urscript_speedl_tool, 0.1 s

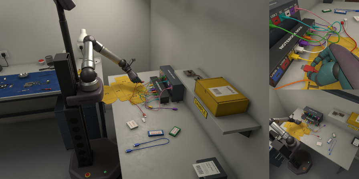R 23 905 1591, 60 79 14, 23 -1 -97, 5, tips 16 33 125, 16 60 126, 6 45 65, -10 42 58, -22 41 53. Base. Camera 1819, -2 53 85, 100 4 0

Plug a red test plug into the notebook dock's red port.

speedl(in_tool([-0.004, -0.003, 0.008, -0.01, -0.04, 0.05]), a=5)
rq_move(255)
set_thumb([0.000, 0.000, 0.000])
set_index([0.000, 0.000, 0.000])
set_middle([0.000, 0.000, 0.000])
set_ring([0.000, 0.000, 0.000])
set_little([0.000, 0.000, 0.000])
set_base([0.000, 0.000, 0.00])
